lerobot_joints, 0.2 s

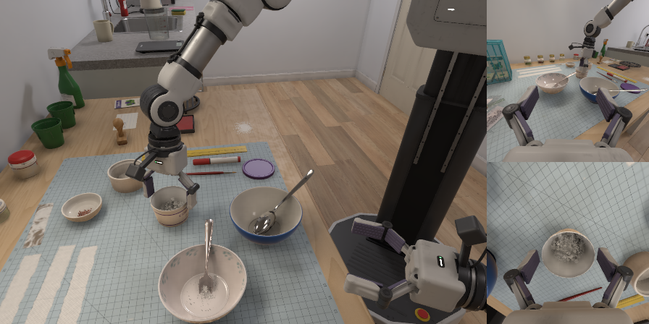R joints 90 18 44 6 -40 -38, 693 -436 51, 12 3 -99, 26 -97 0, 96. L joints 80 -8 46 109 -76 31, 686 -51 152, 26 -97 0, -97 -26 0, 96. Torso joints 785. Camera 1016 3 514, -66 -49 -57, -59 81 -1
{"right_j1.pos": 89.9, "right_j2.pos": 18.2, "right_j3.pos": 43.6, "right_j4.pos": 6.3, "right_j5.pos": -40.3, "right_j6.pos": -37.7, "right_grip.pos": 100, "left_j1.pos": 79.6, "left_j2.pos": -8.2, "left_j3.pos": 46.2, "left_j4.pos": 108.7, "left_j5.pos": -76.4, "left_j6.pos": 30.8, "left_grip.pos": 100, "t1.pos": 784.5}

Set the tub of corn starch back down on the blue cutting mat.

{"right_j1.pos": 90.9, "right_j2.pos": 18.3, "right_j3.pos": 44.9, "right_j4.pos": 5.9, "right_j5.pos": -39.9, "right_j6.pos": -37.6, "right_grip.pos": 100, "left_j1.pos": 79.6, "left_j2.pos": -8.2, "left_j3.pos": 46.2, "left_j4.pos": 108.7, "left_j5.pos": -76.4, "left_j6.pos": 30.8, "left_grip.pos": 100, "t1.pos": 784.6}
